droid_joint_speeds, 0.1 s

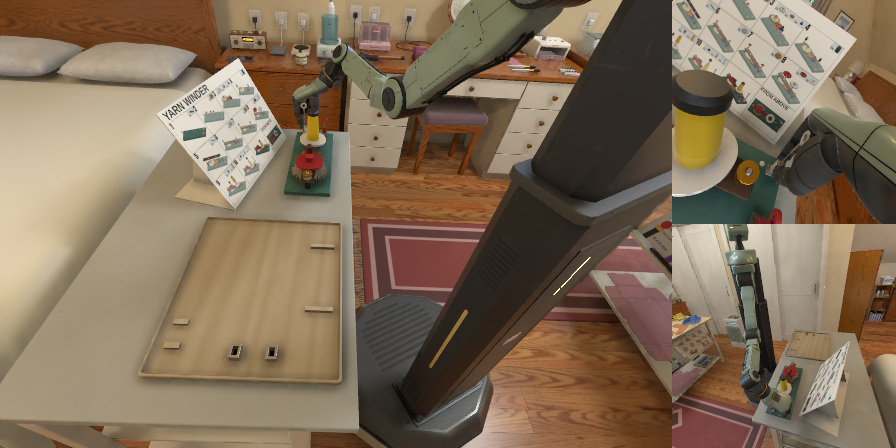R joints 2 37 58 36 -78 -59, 732 115 60, -6 8 -100, 54 84 3, 0, tips 20 42 148, 22 65 151, 8 54 76, -14 52 68. Torso joints 633. Base. Camera -282 526 630, 62 -35 -70, -45 -89 5

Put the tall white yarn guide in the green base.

[0.01, -0.01, 0.02, 0.03, -0.01, -0.01, 1.00, 0.000, 0.000, 0.000, 0.000, 0.000, 0.000, 0.000, 0.000, 0.000, 0.000, 0.000, 0.000, 0.000, 0.000, 0.000, 0.00]
